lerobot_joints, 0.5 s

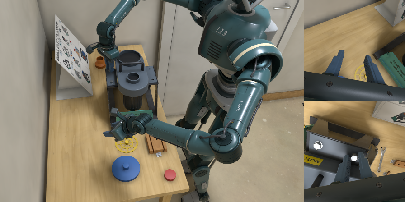R joints 94 35 -108 85 -83 76 19, 510 -188 226, -5 0 -100, 48 -88 -2, 19. L joints 69 52 -94 98 -113 26 9, 550 153 186, 51 -51 -69, -71 -71 0, 45. Torso joints 490. Base. Camera 598 860 1084, -20 -67 -72, -97 22 6
{"right_j1.pos": 93.6, "right_j2.pos": 35.0, "right_j3.pos": -108.5, "right_j4.pos": 84.9, "right_j5.pos": -83.4, "right_j6.pos": 75.7, "right_j7.pos": 19.4, "right_grip.pos": 17, "left_j1.pos": 68.9, "left_j2.pos": 51.7, "left_j3.pos": -93.8, "left_j4.pos": 97.6, "left_j5.pos": -112.6, "left_j6.pos": 25.8, "left_j7.pos": 8.5, "left_grip.pos": 41, "t1.pos": 490.0, "forward.pos": 0.0, "left.pos": 0.0, "turn_left.pos": 0.0}

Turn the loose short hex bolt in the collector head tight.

{"right_j1.pos": 91.5, "right_j2.pos": 35.4, "right_j3.pos": -105.9, "right_j4.pos": 84.9, "right_j5.pos": -85.6, "right_j6.pos": 77.1, "right_j7.pos": -41.7, "right_grip.pos": 17, "left_j1.pos": 68.5, "left_j2.pos": 51.5, "left_j3.pos": -94.0, "left_j4.pos": 97.2, "left_j5.pos": -112.9, "left_j6.pos": 25.4, "left_j7.pos": 8.5, "left_grip.pos": 41, "t1.pos": 493.6, "forward.pos": 0.0, "left.pos": 0.1, "turn_left.pos": 0.0}
